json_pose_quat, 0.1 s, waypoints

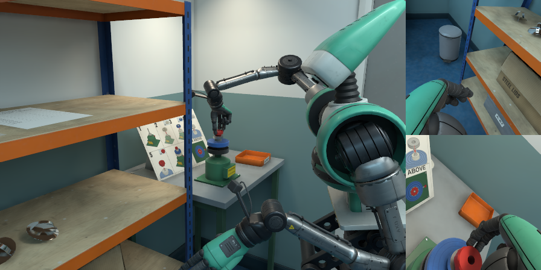R 509 -432 229, 0 0 -100, -25 -97 0, 38, tips 15 20 124, 24 73 125, 7 73 125, -10 40 65, -21 39 59. L 415 304 76, 53 -48 -71, -54 -83 16, 96, tips 15 12 123, 21 -106 124, 4 -106 125, -13 -107 122, -28 -104 102. Base. Camera 247 1010 569, 22 -95 -24, -97 -23 0
{"right": {"position": [0.509, -0.432, 0.229], "rotation": [0.000, 0.992, -0.128, 0.001], "gripper": 0.038, "thumb": [0.015, 0.020, 0.124], "index": [0.024, 0.073, 0.125], "middle": [0.007, 0.073, 0.125], "ring": [-0.010, 0.040, 0.065], "little": [-0.021, 0.039, 0.059]}, "left": {"position": [0.415, 0.304, 0.076], "rotation": [0.178, 0.894, -0.232, 0.340], "gripper": 0.096, "thumb": [0.015, 0.012, 0.123], "index": [0.021, -0.106, 0.124], "middle": [0.004, -0.106, 0.125], "ring": [-0.013, -0.107, 0.122], "little": [-0.028, -0.104, 0.102]}, "base": [0.000, 0.000, 0.000]}

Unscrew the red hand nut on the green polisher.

{"right": {"position": [0.510, -0.434, 0.229], "rotation": [0.001, 0.992, 0.125, 0.000], "gripper": 0.022, "thumb": [0.018, 0.051, 0.115], "index": [0.022, 0.058, 0.121], "middle": [0.006, 0.059, 0.120], "ring": [-0.010, 0.040, 0.061], "little": [-0.020, 0.040, 0.056]}, "left": {"rotation": [0.177, 0.893, -0.232, 0.342]}, "base": [-0.001, 0.000, 0.000]}
